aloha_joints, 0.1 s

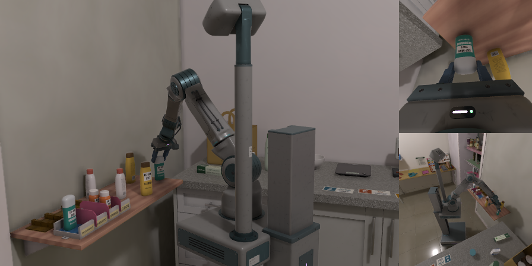R joints -13 35 -35 99 53 30 -51, 680 -119 1039, 50 -3 -87, 5 100 0, 51. Torso joints 572. Base. Camera -866 1088 1501, 71 -68 -17, -69 -72 -2
[-0.223, 0.616, -0.607, 1.730, 0.927, 0.516, -0.891, 0.46, 0.572, 0.000, 0.000, 0.000]

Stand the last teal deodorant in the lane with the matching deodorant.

[-0.324, 0.577, -0.706, 1.737, 0.888, 0.565, -0.825, 0.37, 0.573, 0.000, 0.000, 0.000]
